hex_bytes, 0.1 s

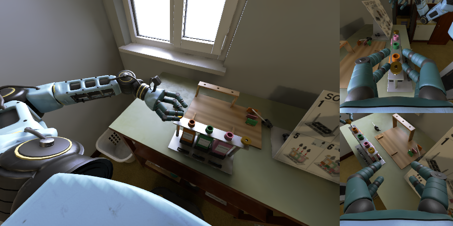R 425 257 100, -35 64 68, 89 0 46, 60, tips 19 -38 131, 19 38 131, -19 38 131, -19 -38 131. L 37 319 271, 88 29 -39, -40 0 -91, 23, tips 19 20 131, 19 -20 131, -19 -20 131, -19 20 131. Base. Camera 509, 0 77 64, 100 0 0

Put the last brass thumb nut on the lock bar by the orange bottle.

8008008008008008007768008008008008008008008008008008008007E87F980A8017ED806C9E800800800800800800800800800800800800800800800
